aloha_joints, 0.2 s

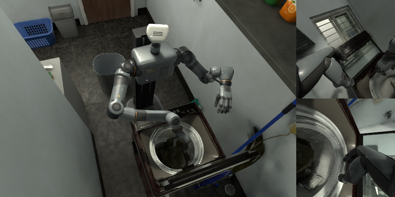R joints 80 51 -87 110 39 -58 28, 625 -29 981, 42 -38 -83, 57 82 -8, 46, tips 17 16 124, 26 78 125, 6 80 125, -16 80 121. L joints 21 40 15 137 59 -76 15, 538 217 1220, 50 -36 -79, -72 34 -61, 63, tips 17 -7 124, 27 -86 124, 6 -86 125, -16 -87 121. Torso joints 657. Base. Camera 816 -385 2153, -44 21 -87, 36 93 5
[0.373, 0.692, 0.260, 2.397, 1.023, -1.326, 0.257, 0.66, 0.017, -0.007, 0.124, 0.027, -0.086, 0.124, 0.006, -0.086, 0.125, -0.016, -0.087, 0.121, 1.389, 0.886, -1.513, 1.926, 0.678, -1.010, 0.488, 0.48, 0.017, 0.016, 0.124, 0.026, 0.078, 0.125, 0.006, 0.080, 0.125, -0.016, 0.080, 0.121, 0.657, 0.000, 0.000, 0.000]

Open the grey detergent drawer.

[0.373, 0.692, 0.260, 2.397, 1.023, -1.325, 0.257, 0.65, 0.017, -0.007, 0.124, 0.027, -0.086, 0.124, 0.006, -0.087, 0.125, -0.016, -0.087, 0.121, 1.446, 0.870, -1.572, 1.903, 0.719, -0.986, 0.347, 0.49, 0.017, 0.015, 0.124, 0.027, 0.079, 0.125, 0.006, 0.078, 0.125, -0.016, 0.079, 0.121, 0.657, 0.000, 0.000, 0.000]
